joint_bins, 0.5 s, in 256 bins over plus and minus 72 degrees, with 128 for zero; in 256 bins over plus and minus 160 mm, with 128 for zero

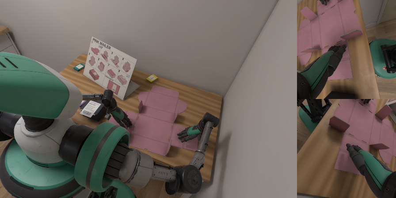R joints 22 56 -14 75 68 -89 -85, 416 -500 34, -7 -43 -90, 16 89 -43, 33, tips 56 103 74, 26 144 97, 6 159 95, -17 145 97, -40 124 84. L joints 48 23 -72 104 49 -87 8, 341 -4 34, -19 40 -89, -40 80 45, 32, tips 55 -104 75, 27 -143 97, 9 -158 93, -17 -145 97, -40 -125 83. Torso joints 357. Base. Camera -160 -376 937, 64 20 -74, 37 -93 6

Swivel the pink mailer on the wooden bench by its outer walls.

132 128 127 123 128 126 119 64 128 128 128 128 128 128 127 125 130 128 128 128 128 128 128 126 126 127 134 124 124 140 77 128 128 128 128 128 128 126 130 130 128 128 128 128 128 128 128 128 128 128
